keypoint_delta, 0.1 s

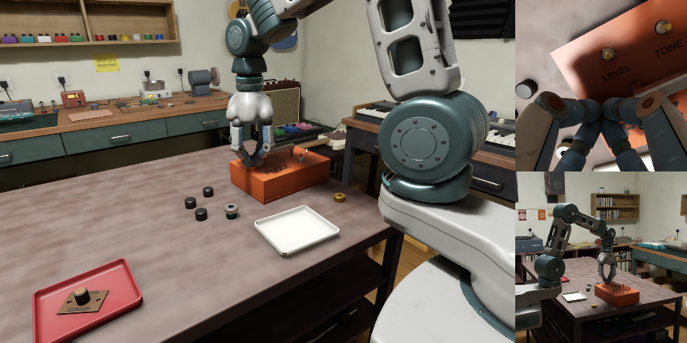R -21 254 648, -1 100 0, 80 1 -59, 7, tips 0 -13 157, 15 0 158, 0 12 157, -13 0 157. Base. Camera 1222, -1 41 91, 100 3 0

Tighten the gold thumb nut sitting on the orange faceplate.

R499509501498501501505501496t500499500i500500501m500503502r497500502 B500500500
